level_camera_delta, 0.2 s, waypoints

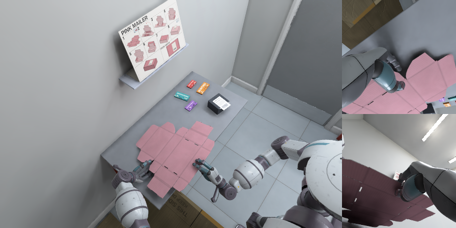R 90 1226 518, -76 0 65, 1 -100 0, 0, tips 22 48 152, 36 63 154, 7 67 155. L -205 1300 546, 64 20 74, 1 -97 26, 38, tips 22 -28 153, 30 -88 154, 6 -87 154. Base. Camera 2212, -4 81 59, 100 5 0

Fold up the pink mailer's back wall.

R500500500500500500500t505525490i493482491m500487492 L523502528497499496496t500496500i500504500m500497500
